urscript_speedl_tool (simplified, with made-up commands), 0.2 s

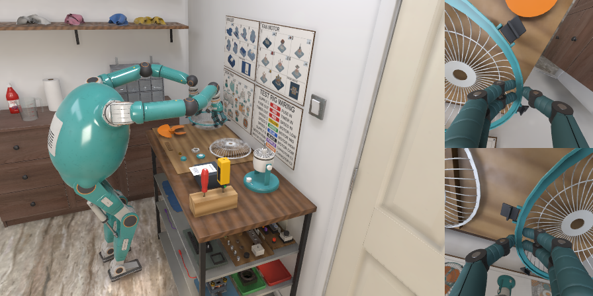R 10 725 1812, 20 97 9, -69 7 72, 7, tips 0 -11 145, 12 13 146, -12 12 147. L -152 722 1981, 9 97 21, -70 -9 71, 6, tips 0 13 145, 12 -12 146, -12 -10 147. Base. Camera 821, 1 44 90, 100 -3 0

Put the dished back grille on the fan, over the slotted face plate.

right: speedl(in_tool([-0.025, -0.010, -0.121, 0.02, -0.01, -0.01]), a=5)
right: rq_move(255)
right: set_thumb([0.000, 0.000, 0.000])
right: set_index([0.000, 0.000, 0.000])
right: set_middle([0.000, 0.000, 0.000])
left: speedl(in_tool([-0.026, 0.012, -0.120, 0.02, -0.03, 0.00]), a=5)
left: rq_move(255)
left: set_thumb([0.000, 0.000, 0.000])
left: set_index([0.000, 0.000, 0.000])
left: set_middle([0.000, 0.000, 0.000])
set_base([0.000, 0.000, 0.00])
